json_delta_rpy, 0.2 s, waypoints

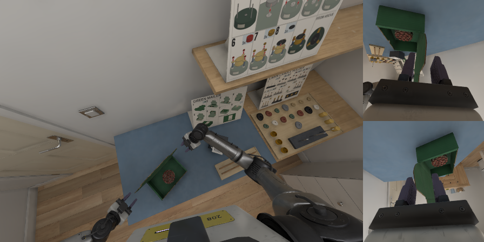R 332 -63 201, -24 48 -84, -92 -40 4, 36. L 114 292 201, 45 -44 -78, 77 63 9, 36. Base. Head -12 69. Camera 215 -11 974, 35 -7 -93, -20 -98 0

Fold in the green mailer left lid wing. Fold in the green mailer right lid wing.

{"right": {"position": {"x": 15.7, "y": 15.6, "z": 4.0}, "rotation": {"roll": 6.7, "pitch": -3.7, "yaw": 8.7}}, "left": {"position": {"x": 0.3, "y": 0.2, "z": -0.1}}, "base": {"forward": 0.1, "left": 0.2, "turn_left": 0.0}}
